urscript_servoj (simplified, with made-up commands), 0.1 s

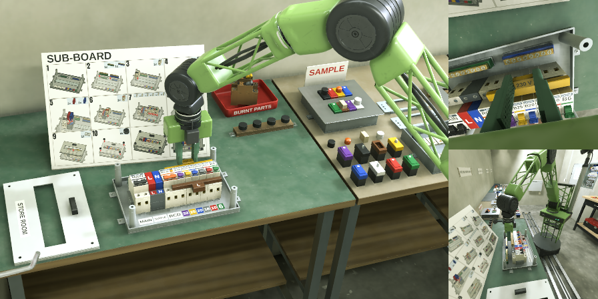R joints -6 43 87 0 49 44, 941 88 64, 0 0 -100, -61 -79 0, 29. Torso joints 566. Base. Camera 176 1213 1165, 40 -68 -61, -84 -54 5
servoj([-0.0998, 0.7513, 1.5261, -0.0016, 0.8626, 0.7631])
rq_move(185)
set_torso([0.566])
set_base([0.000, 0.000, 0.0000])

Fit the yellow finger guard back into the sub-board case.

servoj([-0.0998, 0.7534, 1.5287, -0.0016, 0.8572, 0.7630])
rq_move(206)
set_base([0.000, 0.000, -0.0003])
